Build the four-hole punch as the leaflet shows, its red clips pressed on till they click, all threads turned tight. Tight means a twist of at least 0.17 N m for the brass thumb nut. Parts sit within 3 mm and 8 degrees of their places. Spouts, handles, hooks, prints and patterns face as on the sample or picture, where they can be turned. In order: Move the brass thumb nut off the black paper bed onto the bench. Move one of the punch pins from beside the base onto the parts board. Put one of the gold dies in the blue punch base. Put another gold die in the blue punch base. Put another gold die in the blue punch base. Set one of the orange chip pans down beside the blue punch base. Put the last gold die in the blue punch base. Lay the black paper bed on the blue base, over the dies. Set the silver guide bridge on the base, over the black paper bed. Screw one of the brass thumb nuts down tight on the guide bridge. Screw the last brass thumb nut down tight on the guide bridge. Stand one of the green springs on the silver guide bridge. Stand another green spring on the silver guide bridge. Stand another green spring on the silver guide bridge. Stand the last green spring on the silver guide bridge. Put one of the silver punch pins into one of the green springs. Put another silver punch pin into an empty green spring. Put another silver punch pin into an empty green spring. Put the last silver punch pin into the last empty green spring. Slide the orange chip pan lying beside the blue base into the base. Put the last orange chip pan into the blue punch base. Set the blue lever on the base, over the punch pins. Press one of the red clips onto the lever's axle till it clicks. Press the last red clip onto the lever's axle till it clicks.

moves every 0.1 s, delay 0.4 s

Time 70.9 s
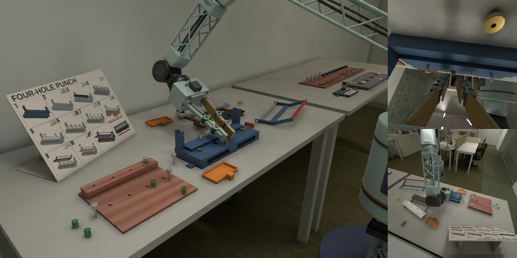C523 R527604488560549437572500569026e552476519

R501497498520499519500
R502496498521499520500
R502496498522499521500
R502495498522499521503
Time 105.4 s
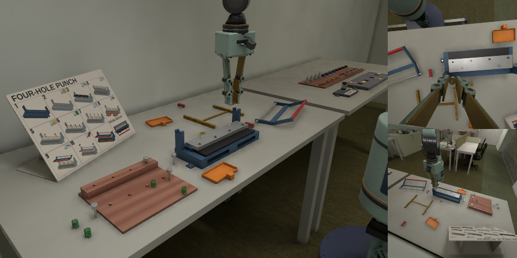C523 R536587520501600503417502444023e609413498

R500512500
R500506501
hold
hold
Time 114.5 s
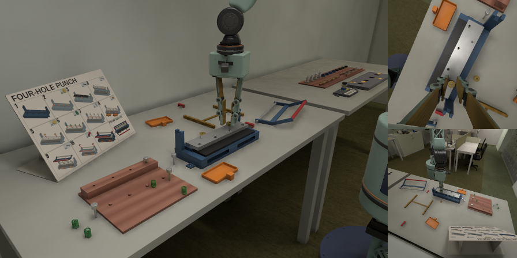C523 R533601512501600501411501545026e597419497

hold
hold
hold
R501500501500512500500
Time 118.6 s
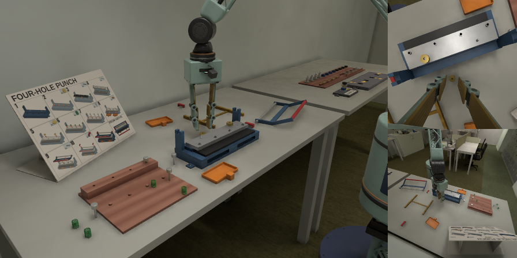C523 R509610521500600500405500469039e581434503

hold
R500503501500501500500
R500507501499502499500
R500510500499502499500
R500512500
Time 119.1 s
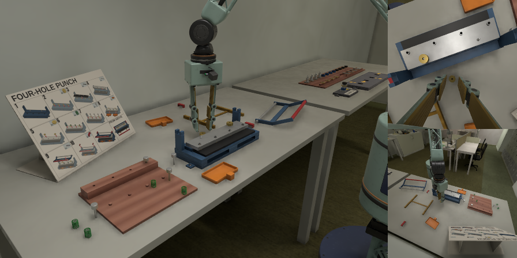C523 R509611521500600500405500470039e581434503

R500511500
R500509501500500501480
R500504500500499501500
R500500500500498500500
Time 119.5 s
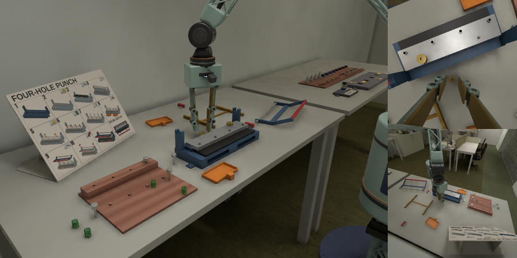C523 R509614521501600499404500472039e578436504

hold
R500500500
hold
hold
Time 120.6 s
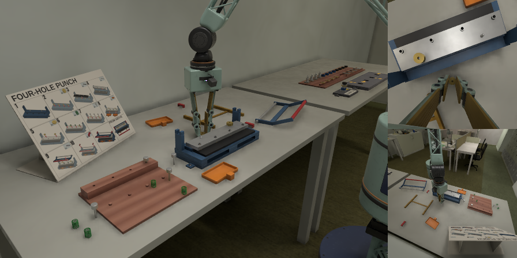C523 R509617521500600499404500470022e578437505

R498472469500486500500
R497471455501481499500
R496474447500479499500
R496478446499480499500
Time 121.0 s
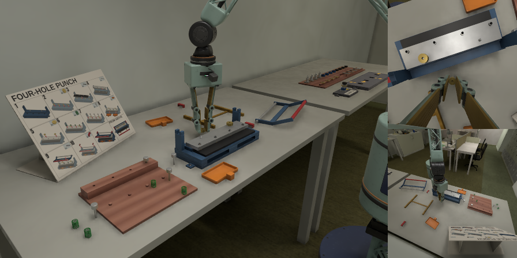C523 R509610519500600499406500465022e582433502

R496482450498481500500
R497490462498485500500
R498499475498491500500
R499506488498496500500
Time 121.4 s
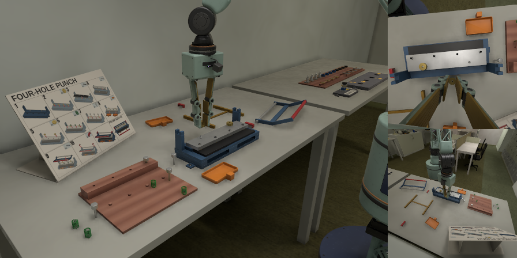C523 R507599500500600501419501441022e587426488

R500509497
hold
R500502501
hold
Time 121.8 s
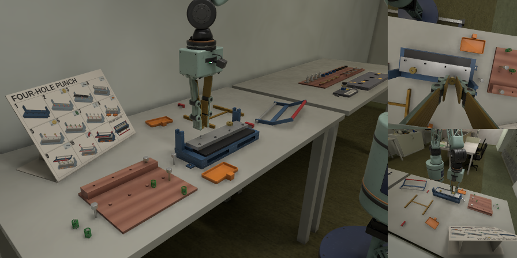C523 R506596485500600501432501427022e587426481

hold
R500502499500507500500
R500504499500515500500
R500506499500519499500
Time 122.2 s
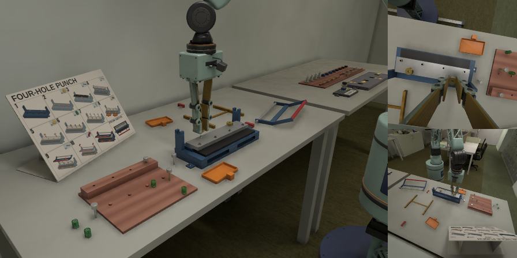C523 R506597485500600500432500427022e587426482

R500505500500519500500
R499504500500518500500
R500503500500518500500
R500504500500518500500
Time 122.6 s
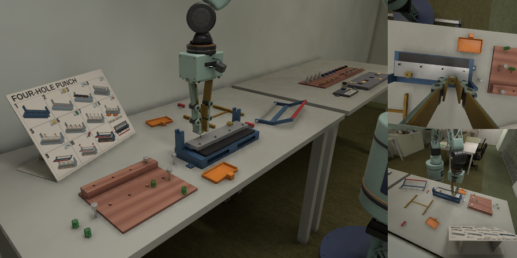C523 R506598485500600500422500437022e585427482

R500504500500519500500
R500504500501519500500
R500504500501517500500
R500503500500510501500
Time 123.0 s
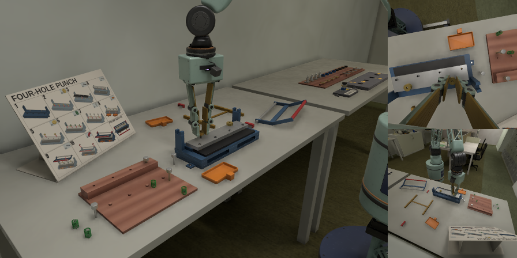C523 R506600485501600499408500461022e584428482

hold
hold
R500501500501517500500
R500501500501535500500
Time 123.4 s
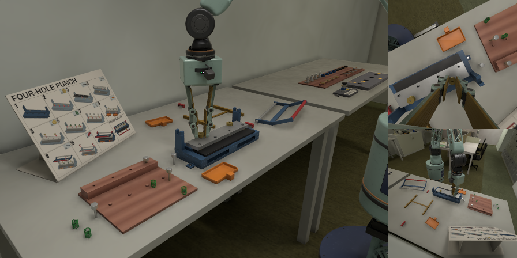C523 R506602485500600500401500485022e584428482

R500501500500536500510
R500501500499520500504
hold
hold
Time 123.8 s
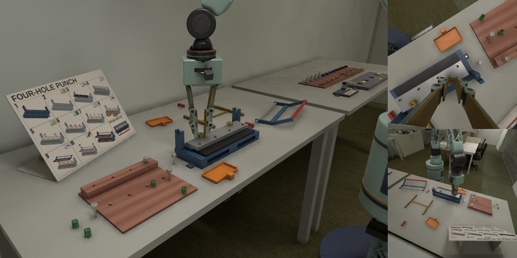C523 R506602485500600500400500503022e584428481

R499500496
R496499486
R495498481
R500499486
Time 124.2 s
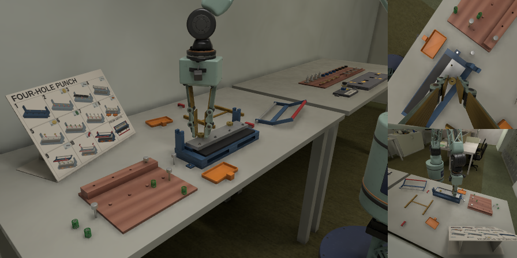C523 R506602485500600500404500529027e584429482

R506499503
R511500528
R512500540
R505500529
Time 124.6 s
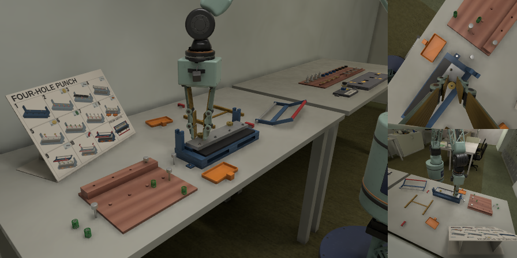C523 R505602479500600500404500528026e583429478

R493500503
R485500474
R488500462
R495500472
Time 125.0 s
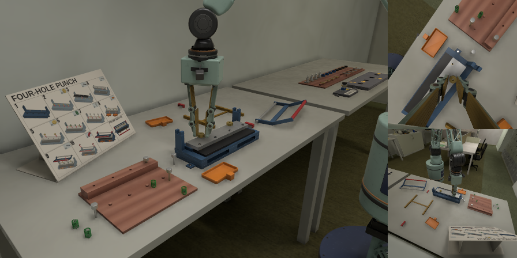C523 R508602490499600499404500528026e585428485

R506500498
R514500526
R512500538
R505499529
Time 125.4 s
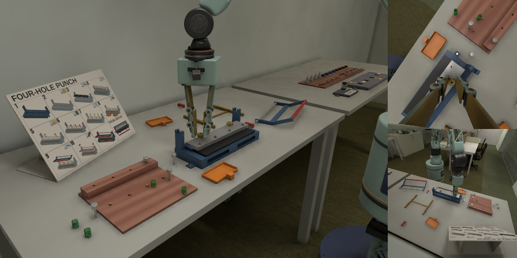C523 R504602480501600500404501528026e583429478

R494499503
R485500474501500499500
R488501462
R495500472
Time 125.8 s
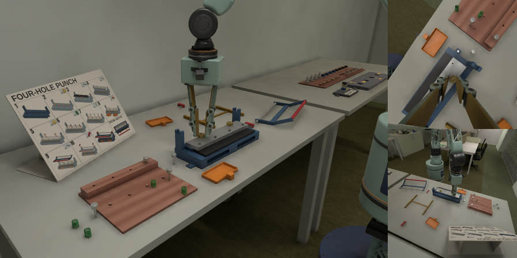C523 R508602490499600500404500528026e585428485

R506500497
R514500526
R512500538
R505500529
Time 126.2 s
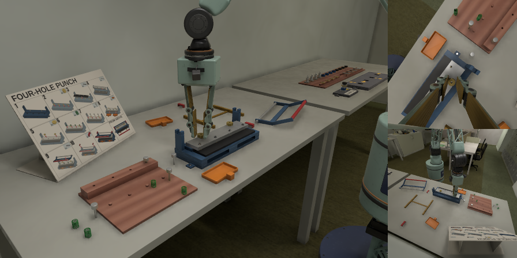C523 R504602480501600500404501528026e583429478

R494500503
R485500474
R488500461
R495500472
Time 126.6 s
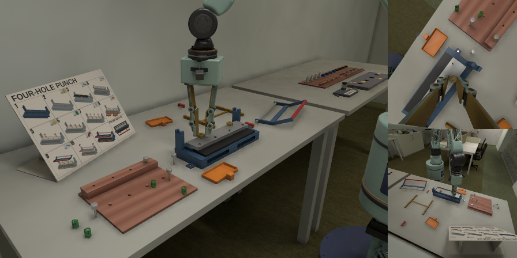C523 R508601490499600500404499528026e585427485

R506500497
R514500526
R512500538
R505500529
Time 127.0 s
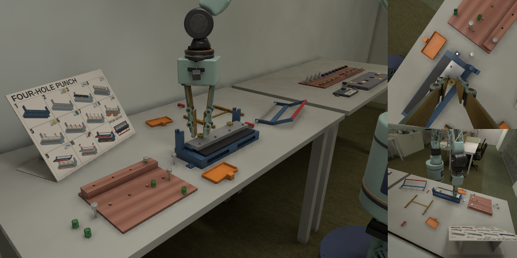C523 R504602480501600501404501528026e583429478

R494500503
R485500474
R487500461
R495500472
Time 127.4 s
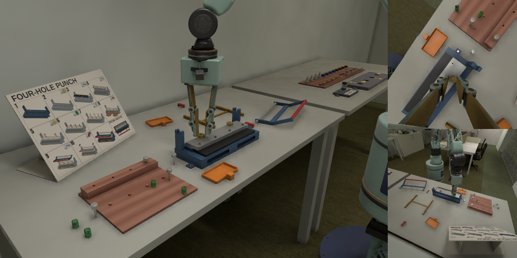C523 R508602490499600500404499528026e585428485

R507500497
R514500526
R512500538
R504500529
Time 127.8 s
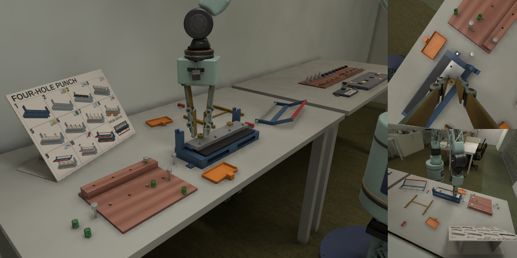C523 R504602480501600500404501528026e583429478

R493500503
R485500474
R488500461
R495500471
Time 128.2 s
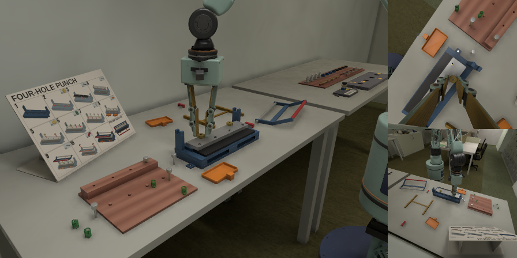C523 R508602490499600500404499528026e585428485

R506500497
R514500526
R512500538
R504500529
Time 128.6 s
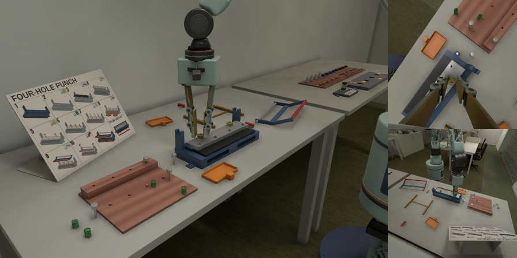C523 R504602480501600500404501528026e583429478

R493500504
R486500475
R487500460
R494500468
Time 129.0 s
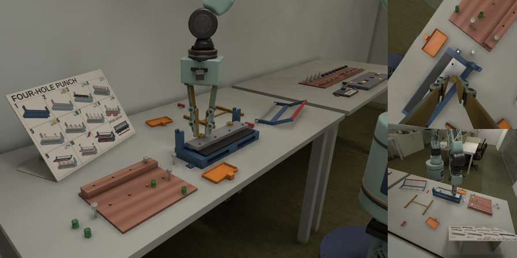C523 R508602490499600499404499528026e585427485

R506500495
R514500525
R512501539
R505500530
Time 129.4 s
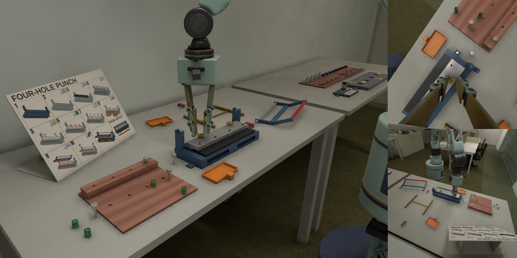C523 R504602481501600500404501528026e583429478

R493500504
R485500474
R487500465
R495500484
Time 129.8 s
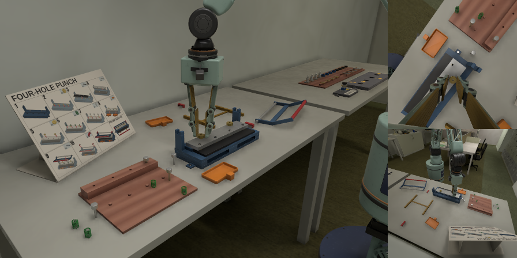C523 R508602490499600499404499528026e585427485

R504501507499501502485
R505500512
hold
hold
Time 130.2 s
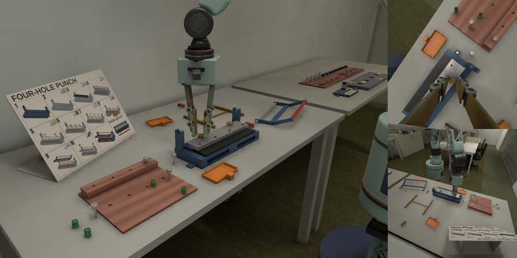C523 R505601482502600501404502528027e582430479

hold
hold
hold
hold
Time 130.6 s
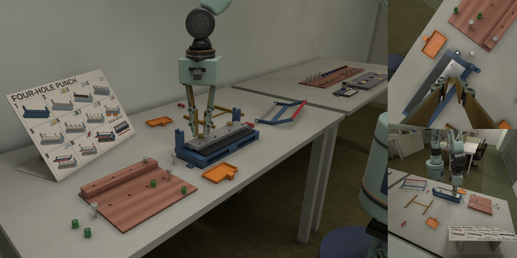C523 R506601485501600499404501529022e584428482

R500500501501510500500
R500500501501522500500
R500500501500529500500
R500500500500494500500
hold
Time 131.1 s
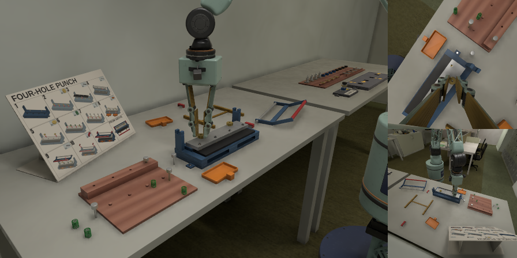C523 R506601485500600499405501530022e584428482

hold
hold
hold
R500500500500511500500
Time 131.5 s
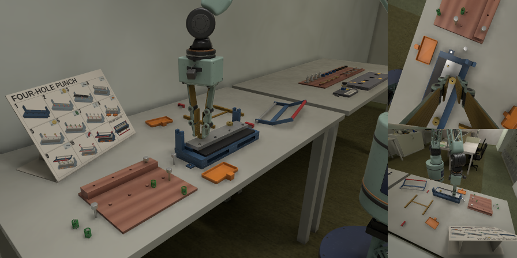C523 R506601485500600500408500539021e584428482

R500500500500521500500
R500500500500518500500
hold
hold
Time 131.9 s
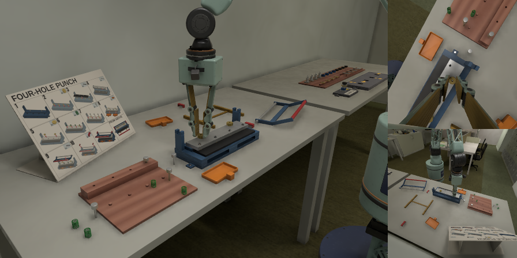C523 R506601485500600500410500543021e584428482

hold
R500500500500502500511
hold
hold
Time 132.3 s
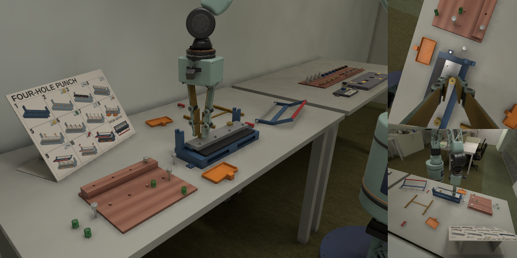C523 R506601485500600500417500555021e584428482

hold
R500497500
R500492500
R500486500
R499483499500502500500
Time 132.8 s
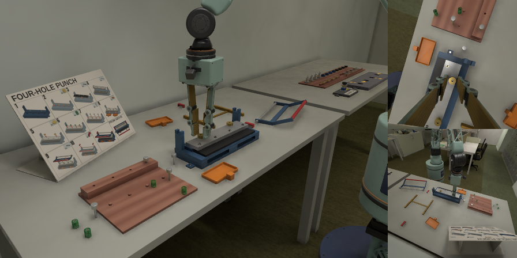C523 R506601485500600500417500556033e584428482

R495477494500505500496
R489470486500508499500
R479471474500511499500
R468484460500512500500
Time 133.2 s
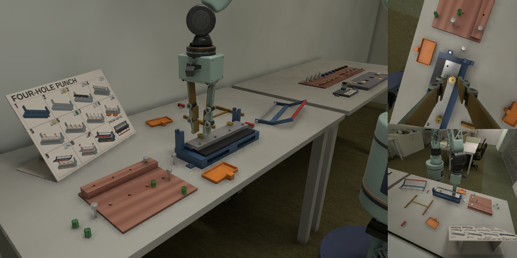C523 R506597485500600500418500557033e587426482

R462500451501513500500
R460509448500514500500
R459512447500514500500
R458514448499514501500
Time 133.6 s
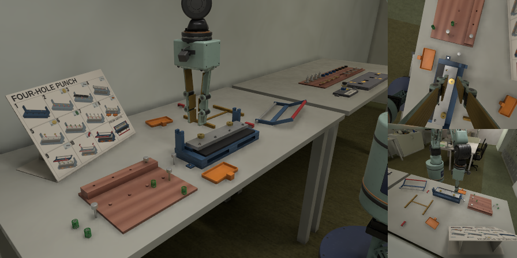C523 R500586477500600500426500567029e588425476

R459514447499514502500
R459514449499514502500
R459514447499514502500
R458515447499514502500
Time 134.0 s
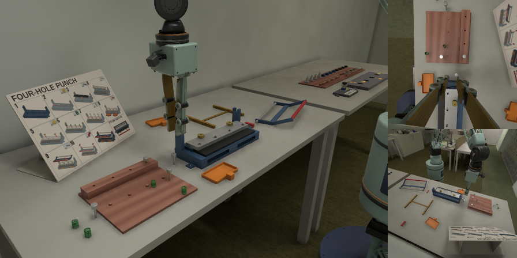C523 R483589456502600501441500581029e575437464

R459514447499514503500
R459515448499514503500
R459515448499513502500
R458515448499513502500
